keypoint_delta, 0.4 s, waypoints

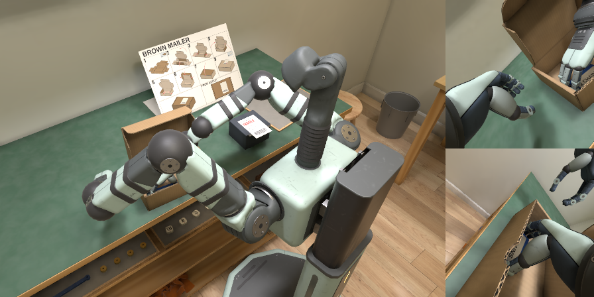R -184 938 758, 0 100 -1, -89 0 -45, 81, tips 12 -11 103, 18 90 104, 4 90 106, -11 90 102. L -311 842 689, 11 96 27, 42 20 -88, 40, tips 12 -13 104, 17 -66 105, 3 -65 105, -10 -65 103. Base. Camera 1753, 1 70 72, 100 -1 0

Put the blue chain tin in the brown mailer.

R500450500496500498504500502t500504501i500491501m500493499r500493500 L500500500497500504501501496t500500500i500499500m500500500r500500500 B500500500
